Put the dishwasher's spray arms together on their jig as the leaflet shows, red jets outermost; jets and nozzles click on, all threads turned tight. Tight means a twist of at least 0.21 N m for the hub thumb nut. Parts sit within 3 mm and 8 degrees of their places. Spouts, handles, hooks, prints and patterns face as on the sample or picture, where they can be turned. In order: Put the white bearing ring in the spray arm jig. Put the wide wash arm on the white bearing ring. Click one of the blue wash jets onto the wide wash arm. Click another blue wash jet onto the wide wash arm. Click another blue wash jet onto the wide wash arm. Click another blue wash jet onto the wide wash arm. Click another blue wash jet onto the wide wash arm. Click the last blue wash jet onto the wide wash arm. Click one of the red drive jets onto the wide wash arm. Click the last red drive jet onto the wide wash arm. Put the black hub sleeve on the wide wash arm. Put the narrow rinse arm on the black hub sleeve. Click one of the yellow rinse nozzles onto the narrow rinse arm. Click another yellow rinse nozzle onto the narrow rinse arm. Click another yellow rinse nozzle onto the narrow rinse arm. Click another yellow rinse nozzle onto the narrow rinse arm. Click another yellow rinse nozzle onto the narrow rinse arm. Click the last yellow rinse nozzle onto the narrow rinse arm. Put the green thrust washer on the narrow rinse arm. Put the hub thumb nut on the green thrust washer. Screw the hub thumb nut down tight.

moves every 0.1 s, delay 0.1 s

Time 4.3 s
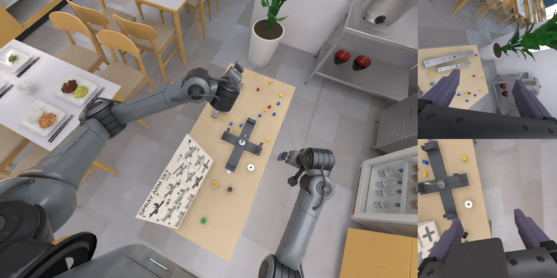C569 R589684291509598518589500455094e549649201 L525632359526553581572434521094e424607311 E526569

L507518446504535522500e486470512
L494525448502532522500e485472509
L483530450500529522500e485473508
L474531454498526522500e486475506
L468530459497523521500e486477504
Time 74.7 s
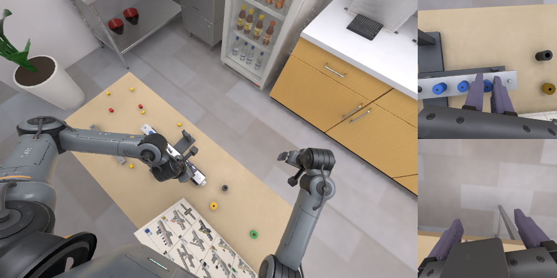C569 R588685293509598519590500456094e548650202 L482689289529594519554500416018e388612295 E526569

hold
L499503499
L500506499
L500507499
L500507500
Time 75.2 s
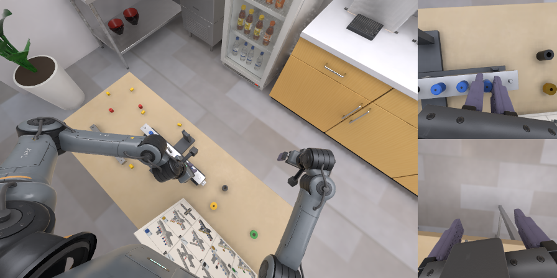C569 R588685293509598518590500456094e548650202 L482691288529594519554500416018e388613295 E526569

L499509500
L499512499
L499512498
L498513498
hold
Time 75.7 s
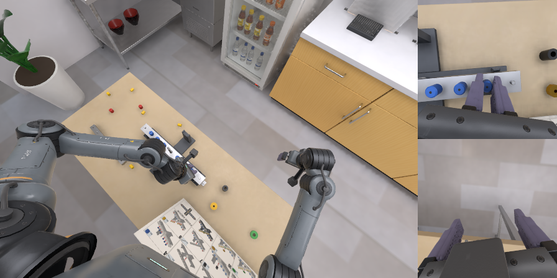C569 R588686294509598519590500456094e548650202 L482694288530593519554500416018e386614293 E526569

hold
L499506499
L500501500499500502513
L500499501
hold
